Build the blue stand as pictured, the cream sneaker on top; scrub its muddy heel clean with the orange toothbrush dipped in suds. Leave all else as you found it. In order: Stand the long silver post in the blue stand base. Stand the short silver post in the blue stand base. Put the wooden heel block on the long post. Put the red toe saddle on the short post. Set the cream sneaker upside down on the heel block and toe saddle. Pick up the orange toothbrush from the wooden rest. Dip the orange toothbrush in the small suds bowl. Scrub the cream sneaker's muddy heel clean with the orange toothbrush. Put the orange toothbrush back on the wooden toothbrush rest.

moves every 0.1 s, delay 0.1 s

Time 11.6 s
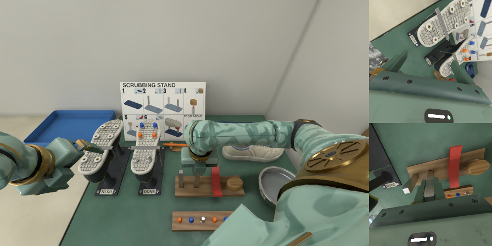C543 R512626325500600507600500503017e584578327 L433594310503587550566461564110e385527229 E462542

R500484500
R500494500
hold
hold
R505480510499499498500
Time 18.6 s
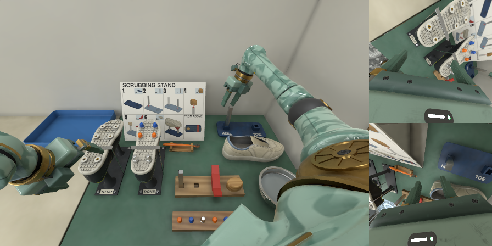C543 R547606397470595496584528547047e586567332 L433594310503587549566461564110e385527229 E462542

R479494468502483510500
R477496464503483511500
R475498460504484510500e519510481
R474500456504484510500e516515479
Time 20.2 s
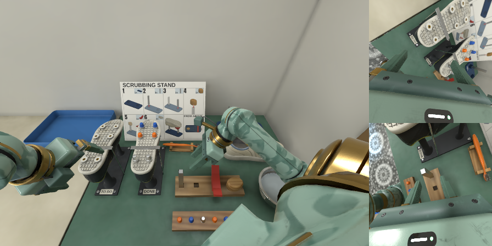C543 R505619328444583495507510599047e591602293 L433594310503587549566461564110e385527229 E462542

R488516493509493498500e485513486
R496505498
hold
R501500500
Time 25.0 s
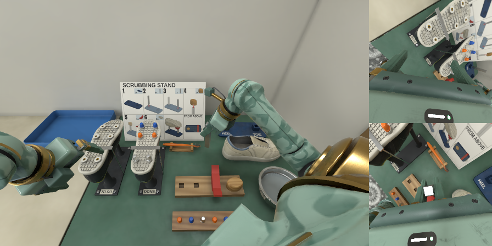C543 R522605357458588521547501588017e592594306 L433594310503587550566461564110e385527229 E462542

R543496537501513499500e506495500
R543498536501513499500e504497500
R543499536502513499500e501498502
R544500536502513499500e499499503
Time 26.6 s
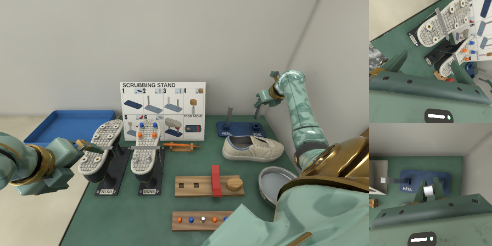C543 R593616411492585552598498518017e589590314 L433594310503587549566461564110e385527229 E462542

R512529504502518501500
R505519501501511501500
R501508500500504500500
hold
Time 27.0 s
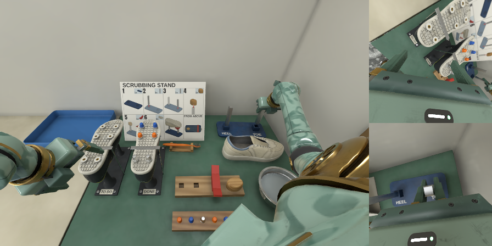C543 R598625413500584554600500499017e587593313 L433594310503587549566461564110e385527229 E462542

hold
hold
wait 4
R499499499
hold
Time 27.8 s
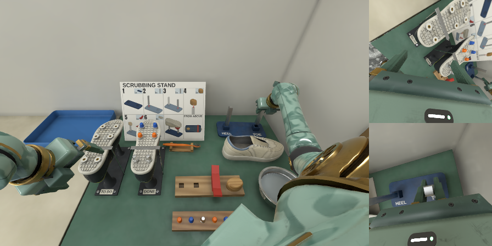C543 R598626413501584554600500498017e587593313 L433594310503587549566461564110e385527229 E462542

R500499499
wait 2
R502503498500501500500
R503507497500502501500
R502508497500502501500
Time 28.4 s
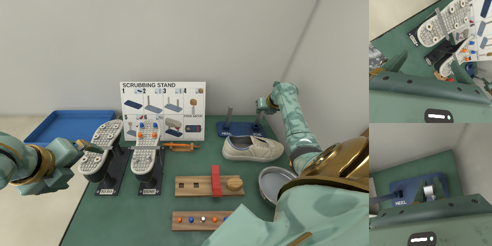C543 R598627413502584554600500497017e587593312 L433594310503587549566461564110e385527229 E462542

R501507499
R500507499
R500507499
R500510500
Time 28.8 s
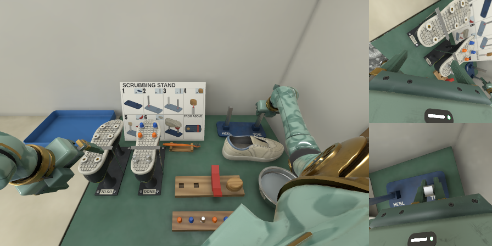C543 R599630412502584554600501496017e586594312 L433594310503587550566461564110e385527229 E462542

R500511500
R500512499
R500511499
R500507500
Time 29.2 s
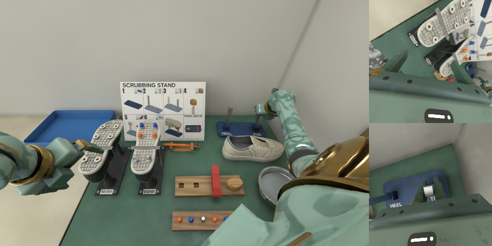C543 R599635412502584554600501496017e586595311 L433594310503587549566461564110e385527229 E462542

hold
hold
hold
R500503500499500500530
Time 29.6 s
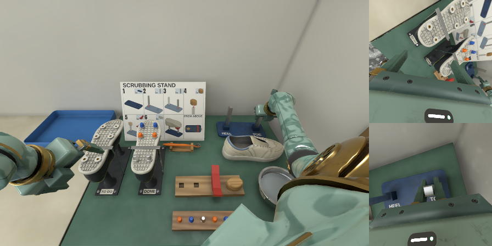C542 R599635413502584554600500496017e586595312 L433594310503587550566461564110e385527229 E462542

R500501500
R500500500500500500500
R500496499
R500489493
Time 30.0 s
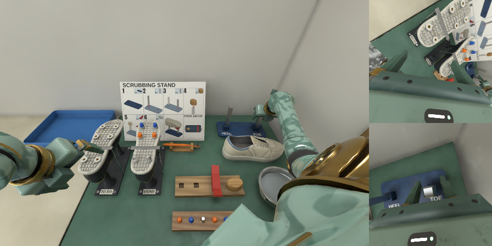C543 R598636412502584554600500496047e586595311 L433594310503587549566461564110e385527229 E462542

R500482488
R500478486
R499477485499499500526
R495476486498492501500
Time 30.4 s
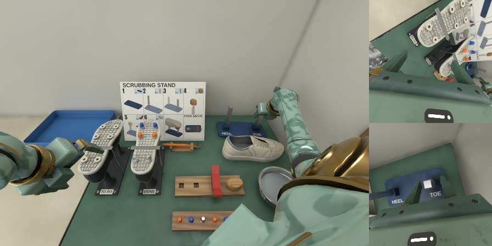C543 R598628408502584554600500496047e588596307 L433594310503587549566461564110e385527229 E462542

R491476485497484502500
R486480482496481502500e507497497
R480483478496480501500
R475487474497479501500
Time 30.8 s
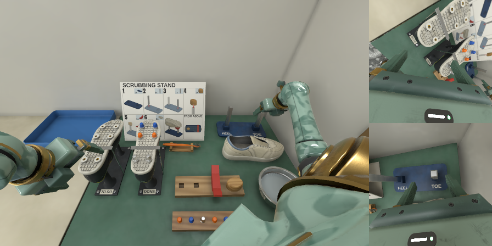C543 R594619400490586549599502517073e591595305 L433594310503587549566461564110e385527229 E462542

R472490470497479500500
R470494466497480500500
R468496463497480500500
R468498459497479499500e507505478
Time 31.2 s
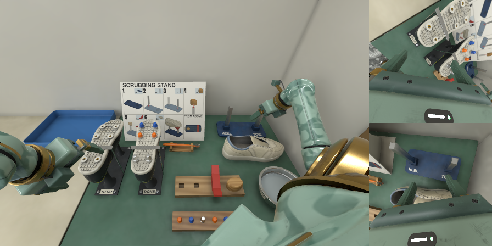C543 R582616387477588541589503545073e595597298 L433594310503587549566461564110e385527229 E462542

R468499457498479498500e506505477
R468501456498479498500e507504476
R470503455498480498500e509502476
R472504454498480497500e509501476
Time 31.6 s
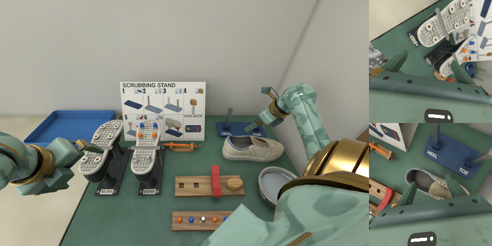C543 R569616369469590531573501569073e598599287 L433594310503587549566461564110e385527229 E462542

R473504453498479496500e508500476
R476505454498479496500e507498477
R479507456498480496500e506498479
R482508457498480495500e506498481
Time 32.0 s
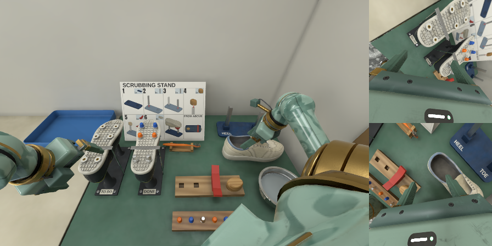C543 R558618350468593520550499587073e601599277 L433594310503587549566461564110e385527229 E462542

R483509459498480494500e505498483
R487511463498481493500
R489514467498481493500
R492516472498481493500
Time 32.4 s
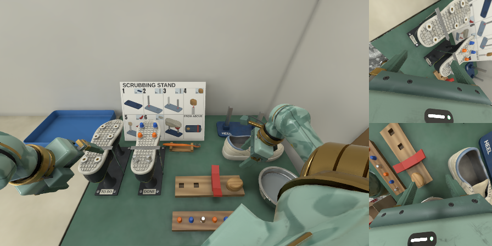C543 R552622333473596510524497597073e602598271 L433594310503587550566461564110e385527229 E462542

R494518477497481493500e498502495
R496522484497482491500
R497522490498483492500
R499514495499489495500
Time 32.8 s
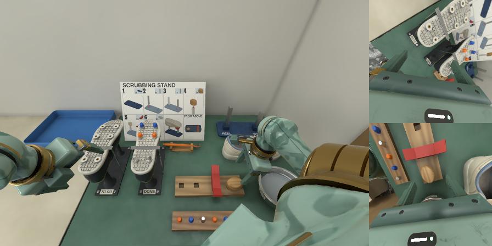C543 R550631325483599501497499600073e601600270 L433594310503587549566461564110e385527229 E462542

R500505498
hold
hold
hold
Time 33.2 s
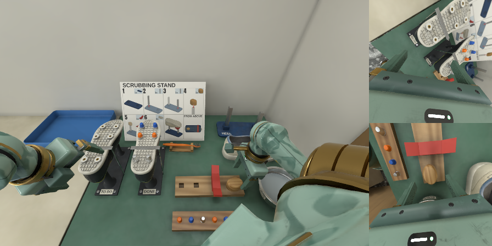C543 R550633324486599499490499599073e600600270 L433594310503587549566461564110e385527229 E462542

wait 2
R498510499
R496521498499501500500e481516488
R495526498e475519485
R495526498
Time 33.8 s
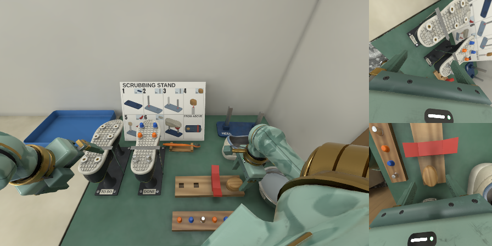C543 R549639323485599498491500600073e594605266 L433594310503587549566461564110e385527229 E462542

R495526498500500499500
R497524498
R498515499
hold
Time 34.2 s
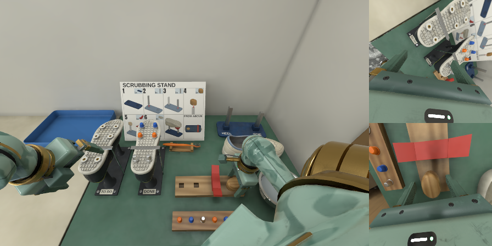C543 R547648323486599498491501600073e588609262 L433594310503587550566461564110e385527229 E462542

R500500500500501500500
R501499500500501500460e497501498
R501499500500500500460
R500500499500500500460
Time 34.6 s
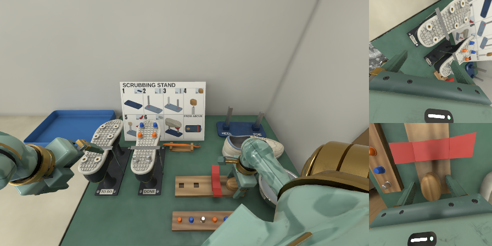C543 R547650323486599498492500600059e586609261 L433594310503587550566461564110e385527229 E462542

R500500499500500500460
R500500499500500500490
R500500500500500500490
R500499500500500500490
R500493500
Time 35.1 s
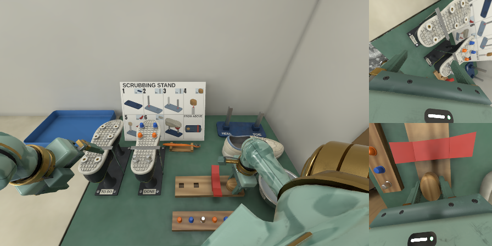C543 R547650323486599498492500600043e586609261 L433594310503587549566461564110e385527229 E462542

R500486500
R500482500
R500482500
R500489500
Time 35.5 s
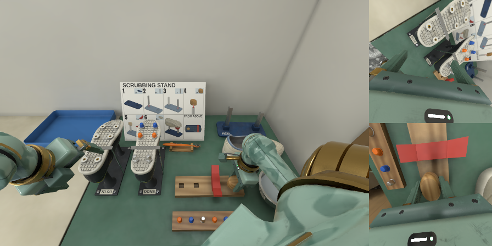C543 R547643323486599499492500600043e591607264 L433594310503587550566461564110e385527229 E462542

hold
hold
R500479512503498503500e507496513
R500460524505497506500e517488529
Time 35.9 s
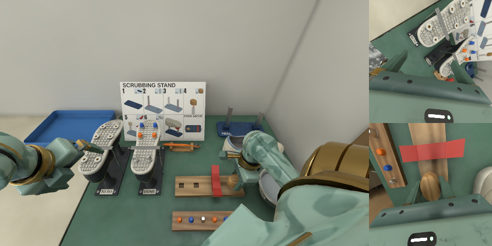C543 R547642323486599498491500600043e592606265 L433594310503587550566461564110e385527229 E462542

R501458536505497506500e519484542
R502466544504497505500e513484546
R503470549503498504500e507484547
R504472550503499503500e502483545
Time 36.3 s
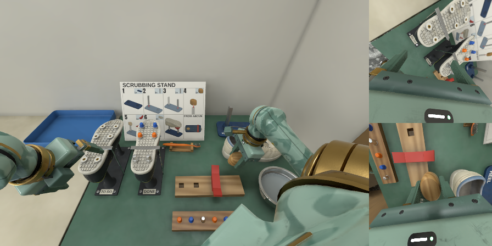C543 R547625339478597504487493599043e598600281 L433594310503587550566461564110e385527229 E462542

R504474549502500502500e499482543
R504475550502500502500e497481542
R505476550e495480541
R506476550501501501500e492478540
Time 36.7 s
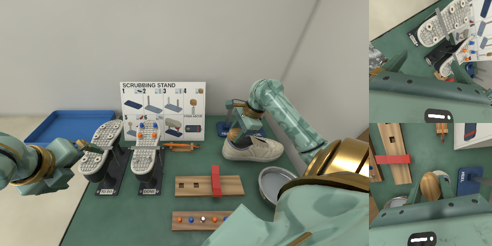C543 R549614363475597505486491599043e598590305 L433594310503587549566461564110e385527229 E462542

R506475549e490476539
R506476549500502500500e487474538
R506476549500503499500e483473537
R507476549500503499500e478473536
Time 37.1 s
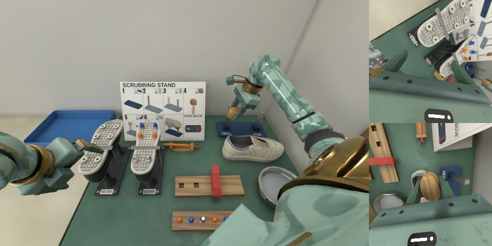C543 R552603385475597505489492599043e593578321 L433594310503587550567461564110e385527229 E462542

R508477549499504498500e470473537
R509482548498506496500e462474537
R508499542496508494500
R506515533494509492500
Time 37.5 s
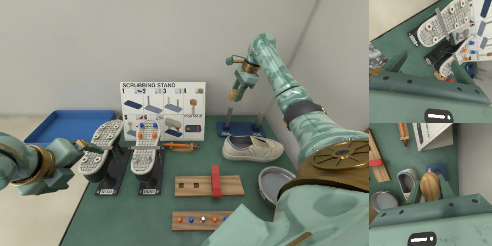C543 R556597405480598502497497600043e578567336 L433594310503587549566461564110e385527229 E462542

R502515518496506493500
hold
hold
hold
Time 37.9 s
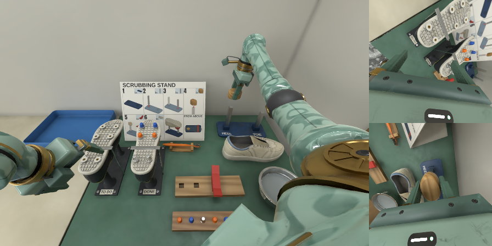C543 R557600410486599500503500600043e570564340 L433594310503587550567461564110e385527229 E462542

hold
hold
hold
hold
R500505499
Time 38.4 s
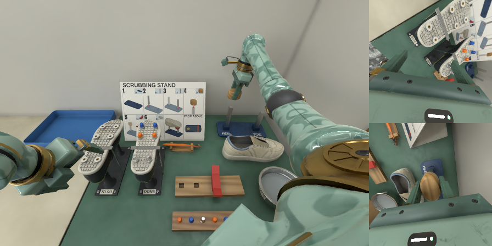C543 R556601410486599500503500600043e570564340 L433594310503587549566461564110e385527229 E462542

R500511499
R500514499500501499500
R499513499
R499513498
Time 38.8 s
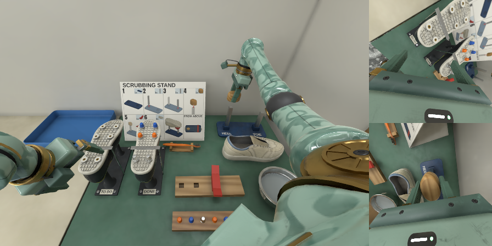C543 R556605410487599500503500600043e570567339 L433594310503587549566461564110e385527229 E462542

R500513498
R500513499
R500513499
R500510499
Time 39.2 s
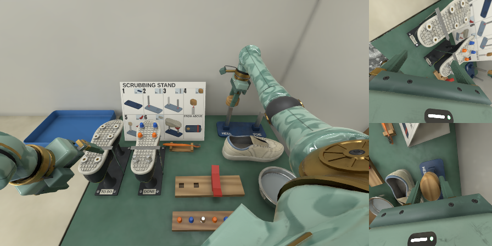C543 R556611409487599500503500600043e570569338 L433594310503587549566461564110e385527229 E462542

R500508499
R500507500
R500506500
R500508500
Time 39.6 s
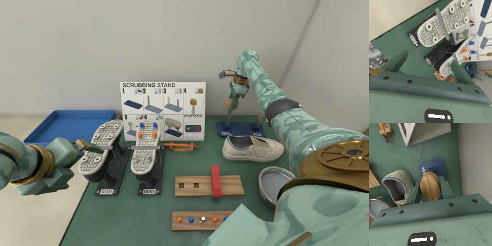C543 R556615409487599500503500600043e570570338 L433594310503587550566461564110e385527229 E462542

R501513499
R501515499
R500515500
R500511499
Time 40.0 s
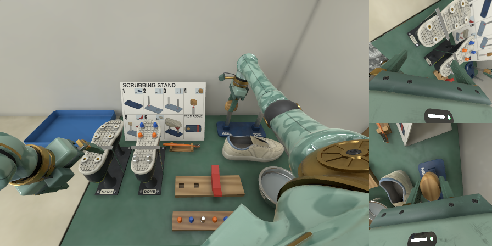C542 R556618409486599501503500600043e570571337 L433594310503587550566461564110e385527229 E462542

hold
hold
hold
R500505499499501500531
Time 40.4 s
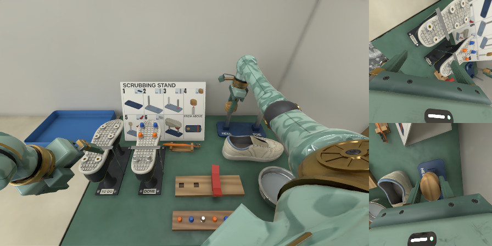C542 R556619410486599501503499600043e570571338 L433594310503587550566461564110e385527230 E462542

R500502499
R500500500499500500500
R501495500
R502487499
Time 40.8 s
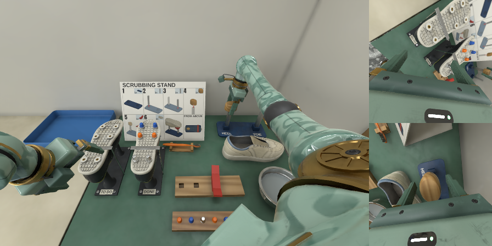C543 R556619409487599500504500600074e570571337 L433594310503587549566461564110e385527229 E462542

R503478499
R503474500
R503473500501499500486
R502475498502492501500
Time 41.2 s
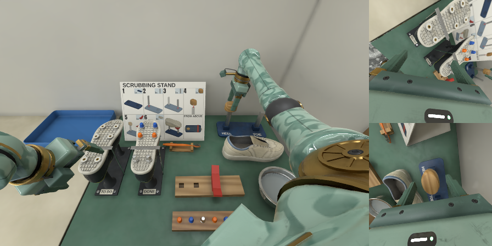C543 R557610409487599500504500600074e571568338 L433594310503587549566461564110e385527229 E462542

R500477496503485503500
R498483493504482504500
R496489489504481504500
R494496484503481503500
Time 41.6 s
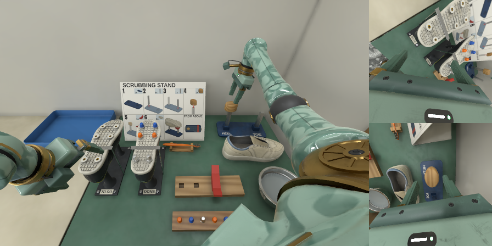C543 R557602408483599502486496599060e574567337 L433594310503587549566461564110e385527229 E462542

R492501480503481502500
R490505475503480502500
R488508470502480502500
R486512465501481501500e523510481
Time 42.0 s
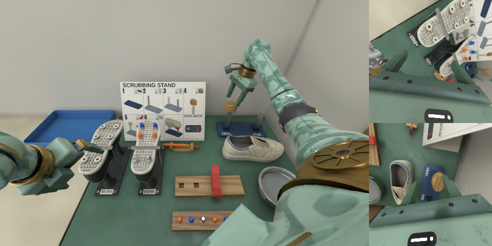C543 R553603398479598501455490589060e583574330 L433594310503587549566461564110e385527229 E462542

R485515461500481500500e522510480
R483517456499480500500e518513480
R481517453499480500500e515515479
R480518450498481500500e513514480
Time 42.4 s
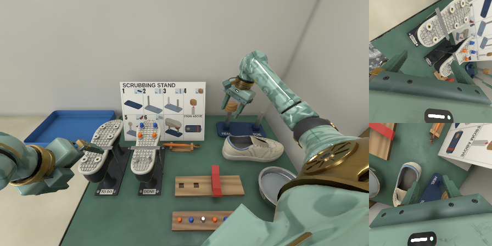C543 R546609380480598496432489572060e591579322 L433594310503587549566461564110e385527229 E462542

R481519448497481499500e510513481
R481520447496481499500
R481519448496481499500
R482520448495481499500
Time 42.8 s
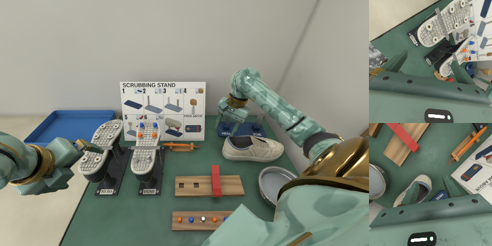C543 R538617359484598487414492551060e595584314 L433594310503587549566461564110e385527229 E462542

R483521450494481499500e499512489
R485522453493482499500e495514491
R487523458492482499500
R491525465491482499500e495507498
